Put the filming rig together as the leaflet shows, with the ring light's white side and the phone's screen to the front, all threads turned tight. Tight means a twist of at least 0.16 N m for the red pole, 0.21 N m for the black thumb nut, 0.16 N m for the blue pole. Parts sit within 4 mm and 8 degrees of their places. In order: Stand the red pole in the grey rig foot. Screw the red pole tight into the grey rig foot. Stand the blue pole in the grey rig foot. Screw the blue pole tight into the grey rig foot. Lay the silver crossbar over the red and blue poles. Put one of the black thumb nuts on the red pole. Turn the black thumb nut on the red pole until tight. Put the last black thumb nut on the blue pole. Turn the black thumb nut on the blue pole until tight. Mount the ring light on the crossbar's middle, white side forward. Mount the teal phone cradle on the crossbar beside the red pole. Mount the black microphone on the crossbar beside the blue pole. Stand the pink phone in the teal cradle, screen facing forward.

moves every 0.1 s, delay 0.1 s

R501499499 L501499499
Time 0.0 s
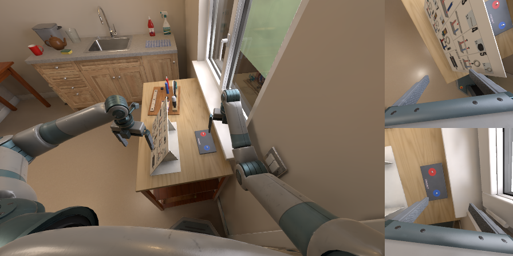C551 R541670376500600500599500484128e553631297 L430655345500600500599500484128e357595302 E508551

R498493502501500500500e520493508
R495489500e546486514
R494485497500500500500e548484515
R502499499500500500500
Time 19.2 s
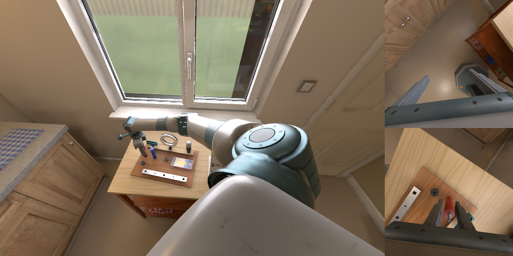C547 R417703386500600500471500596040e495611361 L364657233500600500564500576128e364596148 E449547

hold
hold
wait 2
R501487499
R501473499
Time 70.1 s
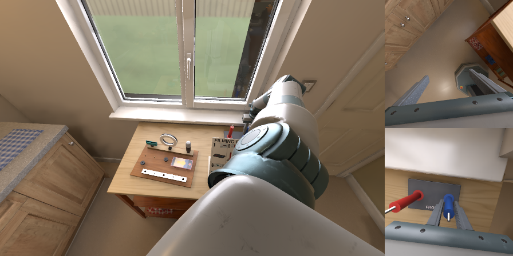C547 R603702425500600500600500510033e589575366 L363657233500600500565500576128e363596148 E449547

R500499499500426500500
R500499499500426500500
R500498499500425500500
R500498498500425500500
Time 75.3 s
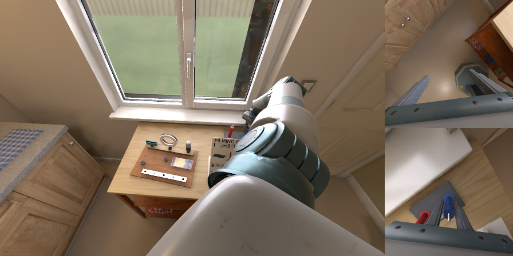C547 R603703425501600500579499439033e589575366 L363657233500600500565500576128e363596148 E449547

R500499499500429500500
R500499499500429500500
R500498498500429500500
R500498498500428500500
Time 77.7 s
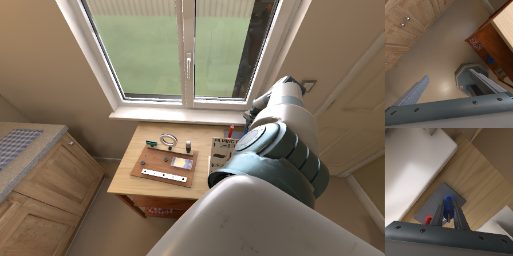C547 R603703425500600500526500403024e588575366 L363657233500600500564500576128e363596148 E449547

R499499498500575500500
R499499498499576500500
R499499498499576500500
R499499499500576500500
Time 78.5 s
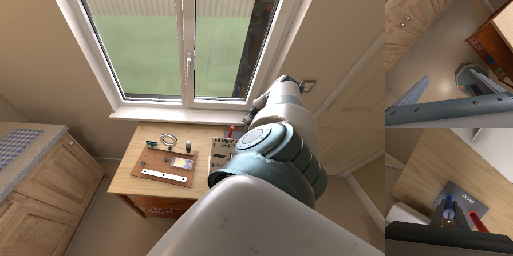C547 R603703425500600500403500475025e587575367 L363657233500600500565500576128e363596148 E449547

R500499498500504500492
hold
hold
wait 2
R500498498500500500513
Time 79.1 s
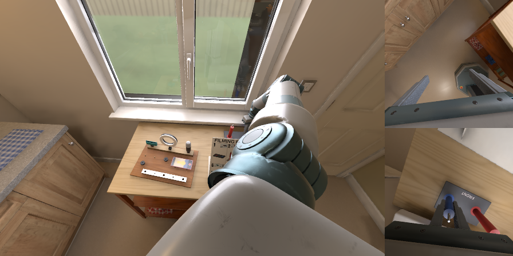C547 R603703425500600500402500480024e587575367 L363657233500600500565500576128e363596148 E449547

hold
hold
hold
R500492499
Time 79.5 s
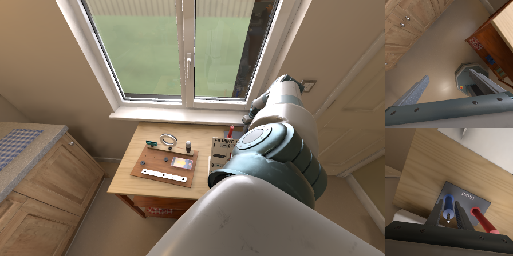C547 R603703424500600500402500480037e587574367 L363657233500600500564500576128e363596148 E449547

R500480499
R500461499
R500440499
R495426497500497501500
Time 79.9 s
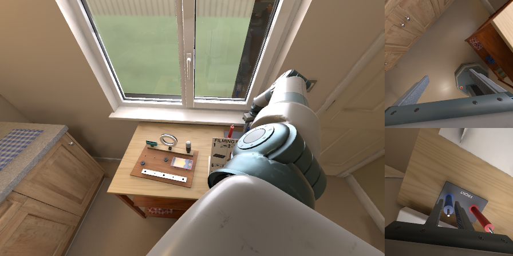C547 R603693424500600500402500480037e592565365 L363657233500600500564500576128e363596148 E449547

R487421493500490501500
R473427488500479501500
R453442482500464500500
R435461476499450500500
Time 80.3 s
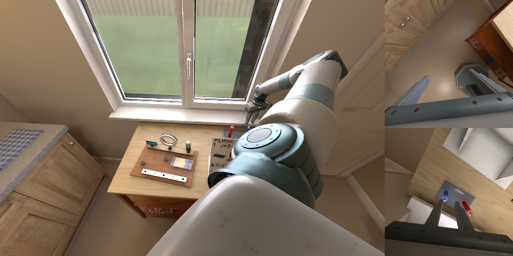C547 R595669422500600500408500462037e604548357 L363657233500600500564500576128e363596149 E449547

R422480472499440500500
R417493469499436500500
R415499468500435501500
R415501467500435501500
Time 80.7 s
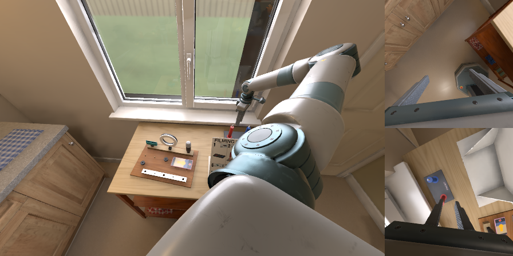C547 R569665413501600500454500411037e604546356 L363657233500600500564500576128e363596149 E449547

R416501465500435501500
R417502464499434500500
R418502462499434500500
R418502460499434500500
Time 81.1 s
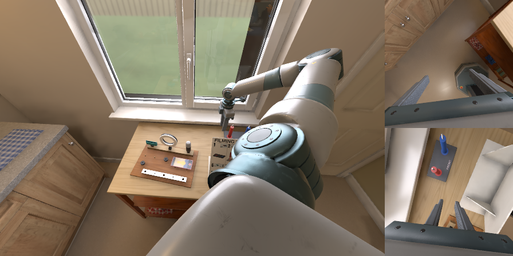C547 R541666403501600500527500404037e599552362 L363657233500600500565500576128e363596149 E449547

R419502458499434501500
R421502456500434501500
R422502454500434501500e457532524
R424502452500434500500
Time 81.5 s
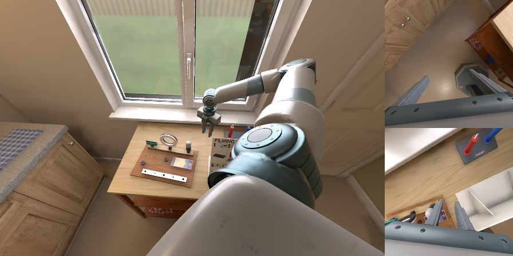C547 R515667390500600500586500449037e588562369 L363657233500600500565500576128e363596148 E449547

R424502450500434500500
R426502449500435500500
R427502447500435500500
R428504446500435500500e429533517
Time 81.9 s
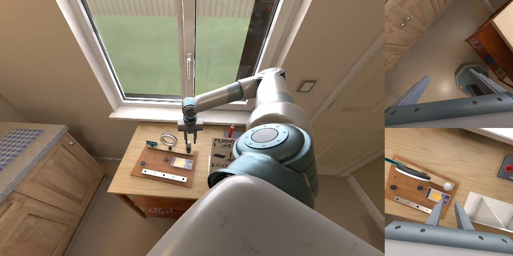C547 R490668374501600500598499521037e570573377 L363657233500600500565500576128e363596148 E449547

R429508445500435500500e423531514
R432517447499437500500e420531509
R436531450499442500500e421534502
R445547457500449501500e429537495
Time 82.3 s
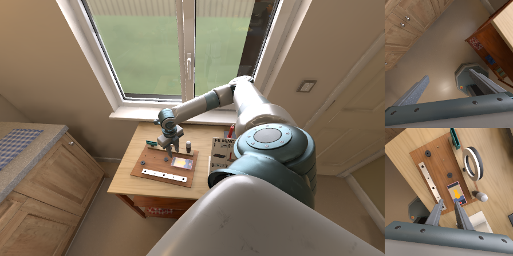C547 R467673358501600500559499581037e545583381 L363657233500600500565500576128e363596148 E449547

R457563466500460501500e441540488
R471570476500472501500e456539485
R484567486500484501500
R494554493
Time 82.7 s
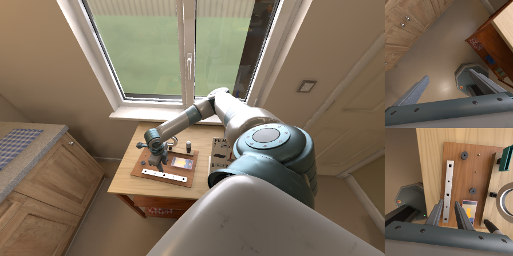C547 R454694348501600500524500597037e528596377 L364657233500600500565500576128e364596148 E449547

R499534498
R501517499
R501506501
R501501500500500500500
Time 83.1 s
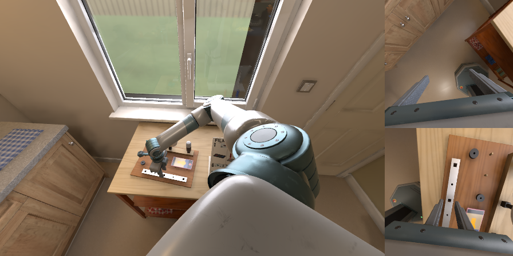C547 R453703348500600500522500597037e526601375 L364657233500600500565500576128e364596148 E449547

R501500500
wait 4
R502500500
hold
hold
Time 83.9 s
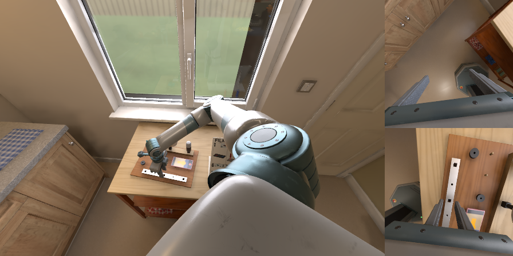C547 R454704348500600500522500598037e526601375 L364657233500600500565500576128e364596148 E449547

hold
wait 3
R501507500
R501516501
R501526501
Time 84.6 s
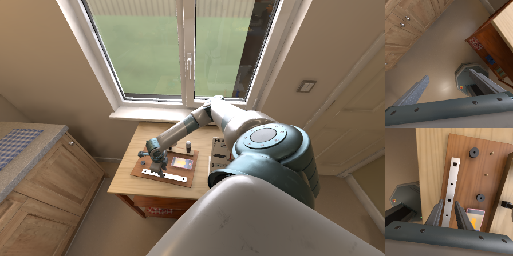C547 R454705348500600500522500597037e526602374 L364657233500600500565500576128e364596148 E449547

R501529501
R501524500
R501515500
hold
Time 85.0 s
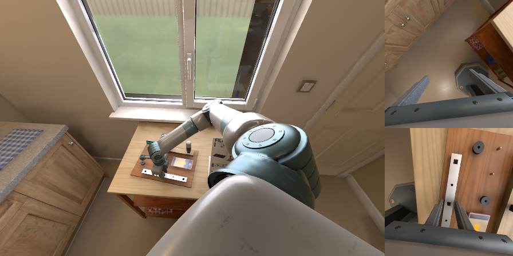C547 R454714349500600500522500598037e525606372 L364657233500600500565500576128e364596148 E449547

hold
hold
R501499500500500500463
hold
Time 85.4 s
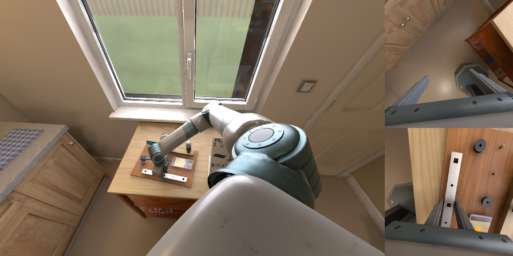C547 R454715349500600500522500598036e525606372 L364657233500600500565500576128e364596148 E449547

hold
hold
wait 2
R501487499
R501473499
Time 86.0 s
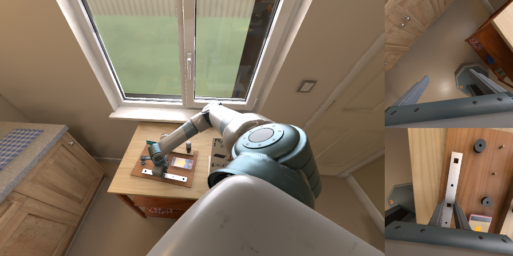C547 R454714349500600500522500598028e525606372 L364657233500600500564500576128e364596148 E449547

R500452500e506476513
R501438500e508468517 L501499499
R501429500e508464518
R502426499e507465516
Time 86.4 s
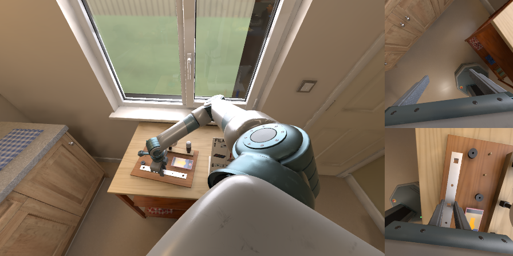C547 R454697349500600500522500597028e528597376 L364657233500600500565500576128e364596148 E449547

R504426501e510464515
R508427504e513463514
R515429508e520463513
R523432512e528461512
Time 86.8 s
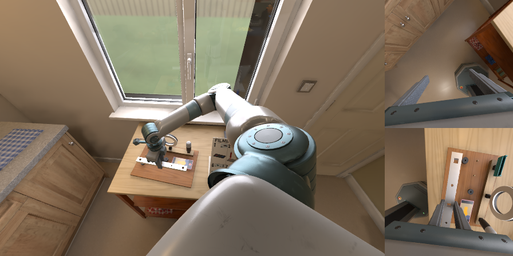C547 R456673350500600500522500598028e533586381 L364657233500600500564500576128e364596148 E449547

R532436516500499500500
R540442520
R547451524500499500500
R553460528500499500500
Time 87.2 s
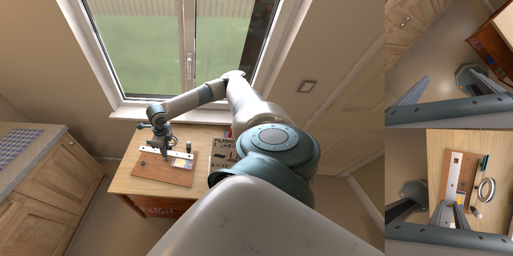C547 R467654355500600500521500598028e547573383 L364657233500600500565500576128e364596148 E449547

R558469530500498500500
R560476532
R562483532500498499500
R563487533
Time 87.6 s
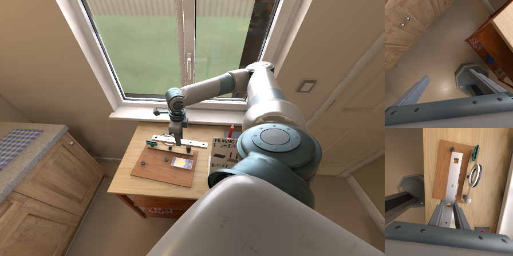C547 R486645365499600500519500598028e570564378 L363657233500600500564500576128e363596148 E449547

R564490533500498499500
R564492534
R564494534
R564496533501499500500
